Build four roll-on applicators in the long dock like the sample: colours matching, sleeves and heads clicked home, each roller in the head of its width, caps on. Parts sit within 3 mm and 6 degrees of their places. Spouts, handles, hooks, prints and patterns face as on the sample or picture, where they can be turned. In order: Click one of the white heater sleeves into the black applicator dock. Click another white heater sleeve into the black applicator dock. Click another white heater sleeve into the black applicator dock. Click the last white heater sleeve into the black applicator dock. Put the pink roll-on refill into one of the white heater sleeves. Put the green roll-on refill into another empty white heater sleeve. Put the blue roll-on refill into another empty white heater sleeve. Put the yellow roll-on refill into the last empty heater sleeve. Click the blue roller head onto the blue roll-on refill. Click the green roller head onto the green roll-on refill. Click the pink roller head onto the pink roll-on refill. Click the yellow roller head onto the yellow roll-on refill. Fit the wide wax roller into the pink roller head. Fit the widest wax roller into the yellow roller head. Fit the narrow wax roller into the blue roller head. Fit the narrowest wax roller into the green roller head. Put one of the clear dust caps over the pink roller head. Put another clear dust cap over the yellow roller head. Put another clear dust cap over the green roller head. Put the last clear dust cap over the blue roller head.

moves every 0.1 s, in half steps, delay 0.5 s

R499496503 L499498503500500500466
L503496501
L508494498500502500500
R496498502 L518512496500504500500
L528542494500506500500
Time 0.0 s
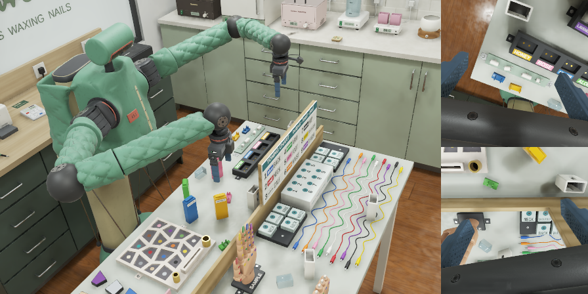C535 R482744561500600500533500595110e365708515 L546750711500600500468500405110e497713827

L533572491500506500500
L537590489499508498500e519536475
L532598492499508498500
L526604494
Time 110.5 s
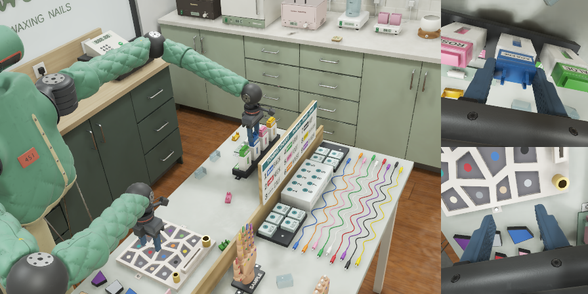C535 R419782513500600500586500449051e391681399 L512783667500600500448500414047e405689726

L497492499
L497472499
L496450497
L494432492
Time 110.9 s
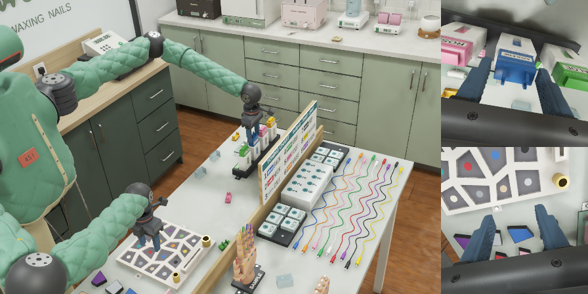C535 R419781513500600500586500449051e391680399 L512784667500600500448500414065e405689726

L492426484499502498500
L488442464499504498500
L483468440499506498500e526492486
L479494417499508498500
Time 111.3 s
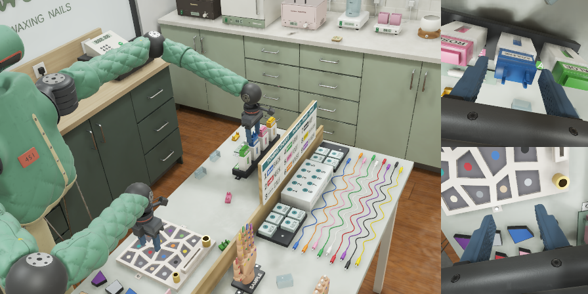C535 R419781513500600500586500449051e391680399 L512782667500600500448500414065e405689726

L474506402498508496500
L468516394496510497500
L467514392496510497500
L467514392496510497500e550506466
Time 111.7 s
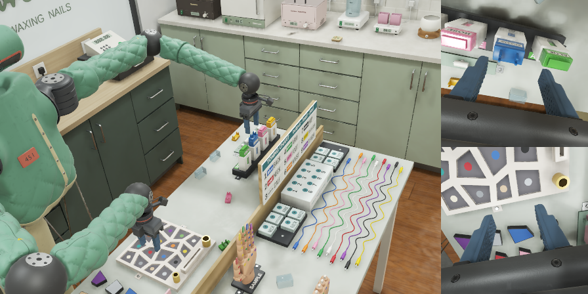C535 R418781513500600500586500449051e391680399 L510769663501600499447500415065e402687727

L467514392496510497500e556506459
L470514393498510496500e559506455
L469516391496510495500
L470514393496510495500
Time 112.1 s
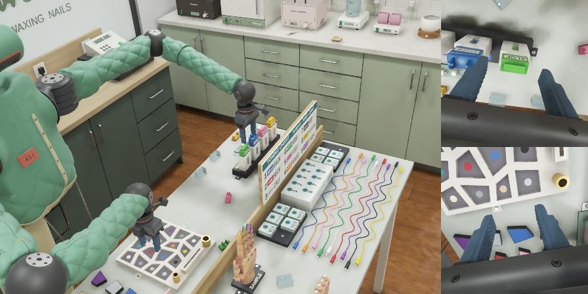C535 R419782513500600500586500449051e391680399 L506770644503600498442500419065e408687724

L470514393496510497500
L470514393496510497500e563516440
L467516392496510497500e562514438
L467514392496510497500e562514434
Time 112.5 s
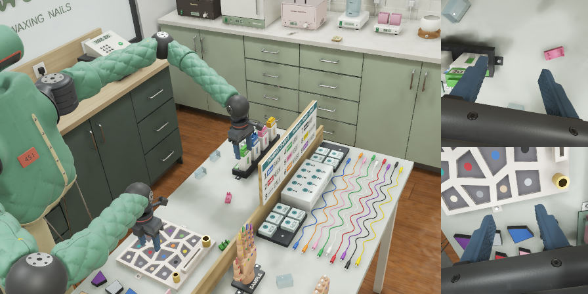C535 R419781513500600500586500449051e391680399 L500774621505600496436500423065e417688717

L469512391496510497500e563518427
L470514393496510497500e560518426
L470514393496512495500
L467514392496512495500
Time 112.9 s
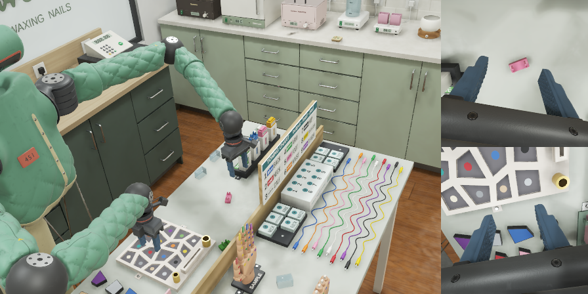C535 R419781513500600500586500449051e391680399 L494778598507600493431500428065e428691708

L467514392496510497500
L468514394496510497500e552524412
L471518401496510497500e547520412
L475534419
